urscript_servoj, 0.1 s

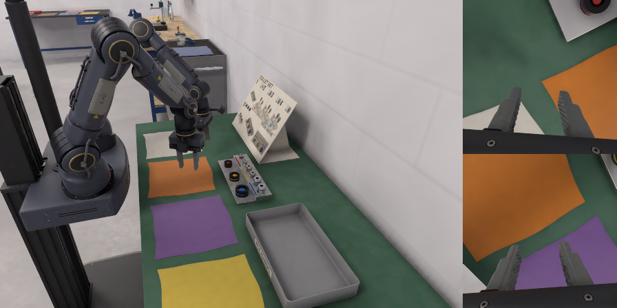R joints -18 30 -3 117 -27 42 -23, 390 -126 981, 0 0 -100, 87 -50 0, 44. L joints -2 47 14 96 -42 47 9, 504 110 942, 7 -2 -100, -54 -84 -2, 43. Torso joints 593. Base. Camera 262 -1088 1596, 25 82 -51, 96 -29 0
servoj([-0.3203, 0.5260, -0.0582, 2.0387, -0.4760, 0.7279, -0.3979]) # right
rq_move(152) # right
servoj([-0.0326, 0.8130, 0.2408, 1.6745, -0.7317, 0.8122, 0.1645]) # left
rq_move(154) # left
set_torso([0.593])
set_base([0.000, 0.000, 0.0000])

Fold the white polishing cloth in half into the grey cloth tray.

servoj([-0.4060, 0.5956, -0.0183, 2.0068, -0.4803, 0.7294, -0.3558]) # right
servoj([0.0847, 0.7472, 0.2926, 1.7593, -0.7748, 0.8129, -0.0037]) # left
set_base([0.000, 0.000, 0.0001])
